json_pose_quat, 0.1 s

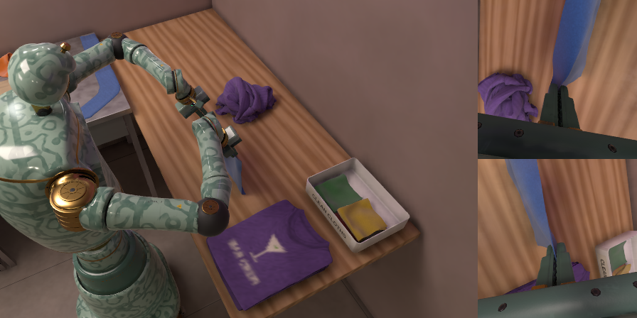R 527 -100 1020, 43 16 -89, 90 -5 43, 2. L 523 112 1005, 42 -9 -90, -91 -1 -43, 2. Base. Camera 191 -871 1984, 27 58 -77, 89 -45 -3
{"right": {"position": [0.527, -0.100, 1.020], "rotation": [0.097, 0.690, 0.683, 0.218], "gripper": 0.002}, "left": {"position": [0.523, 0.112, 1.005], "rotation": [0.121, -0.687, 0.691, -0.187], "gripper": 0.002}, "base": [0.000, 0.000, 0.000]}

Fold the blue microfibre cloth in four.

{"right": {"position": [0.515, -0.100, 1.008], "rotation": [0.109, 0.680, 0.688, 0.229], "gripper": 0.000}, "left": {"position": [0.512, 0.112, 0.995], "rotation": [0.127, -0.679, 0.695, -0.199], "gripper": 0.000}}
